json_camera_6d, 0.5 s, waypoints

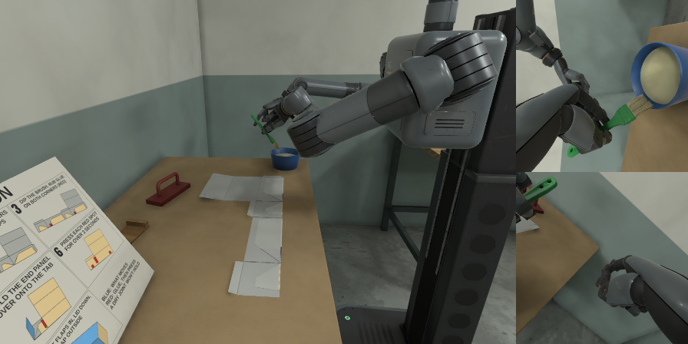R 50 -210 1379, -17 92 36, -99 -15 -6, 0, tips 35 77 94, 30 110 121, 6 40 65, -13 37 59. L 31 -161 1186, -71 54 45, -26 39 -88, 8, tips 16 -34 123, 24 -58 125, 6 -59 124, -14 -42 56. Base. Camera 440, -1 -93 -37
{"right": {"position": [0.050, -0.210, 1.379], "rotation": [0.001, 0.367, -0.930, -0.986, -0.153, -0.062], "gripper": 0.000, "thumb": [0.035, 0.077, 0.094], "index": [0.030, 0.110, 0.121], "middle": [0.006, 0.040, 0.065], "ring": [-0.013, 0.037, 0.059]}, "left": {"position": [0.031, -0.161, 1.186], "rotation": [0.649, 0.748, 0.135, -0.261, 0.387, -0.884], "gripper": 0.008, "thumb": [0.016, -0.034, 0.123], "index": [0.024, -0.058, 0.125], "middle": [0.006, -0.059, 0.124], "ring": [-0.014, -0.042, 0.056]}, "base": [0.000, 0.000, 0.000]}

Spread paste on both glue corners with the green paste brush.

{"right": {"position": [0.050, -0.210, 1.379], "rotation": [0.002, 0.367, -0.930, -0.986, -0.153, -0.062], "gripper": 0.000, "thumb": [0.036, 0.077, 0.095], "index": [0.030, 0.110, 0.121], "middle": [0.006, 0.040, 0.065], "ring": [-0.013, 0.037, 0.060]}, "left": {"position": [0.056, -0.174, 1.210], "rotation": [0.604, 0.793, 0.081, -0.338, 0.348, -0.874], "gripper": 0.000, "thumb": [0.019, -0.053, 0.117], "index": [0.023, -0.047, 0.121], "middle": [0.006, -0.051, 0.121], "ring": [-0.013, -0.042, 0.056]}, "base": [0.000, 0.000, 0.000]}
